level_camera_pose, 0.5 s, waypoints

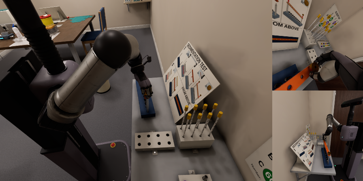R 8 463 478, -1 100 0, 42 0 -91, 23, tips 12 22 104, 20 58 105, 5 57 105, -9 36 47. Base. Camera 1437, -6 67 74, 100 9 0
R502616370499600500542500409023t500500500i500500500m500500500r500500500 B500500500

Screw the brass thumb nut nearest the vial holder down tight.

R502616369499600500579500439028t500497500i500503500m500503500
